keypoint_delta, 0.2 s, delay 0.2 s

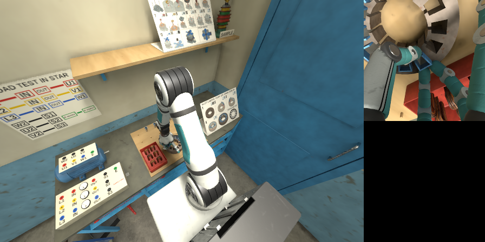R -105 817 476, 4 100 -2, -79 2 -61, 19, tips 0 -20 147, 95 -31 143, 9 14 147, -9 13 146, -89 -29 145. Base. Camera 885, 0 75 66, 100 0 0

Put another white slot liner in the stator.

R472462525518501500477501502t500494499i515495488m507507500r495507500l484495490 B500500500
